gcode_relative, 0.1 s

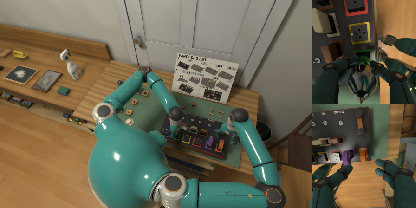R 435 -233 214, -1 0 -100, 42 -91 0, 51, tips 0 -35 145, 12 34 147, -12 34 146. L 309 5 112, 1 0 -100, -96 -28 -1, 23, tips 0 20 145, 12 -20 146, -12 -20 146. Base. Camera -37 -309 1118, 33 46 -82, 73 -68 -8

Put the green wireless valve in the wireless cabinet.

T1 G91 G1 X0.0 Y0.0 Z0.0 A0.0 B0.0 C0.0 S51.9
T2 G91 G1 X0.0 Y0.0 Z0.0 A0.0 B0.0 C0.0 S8.2
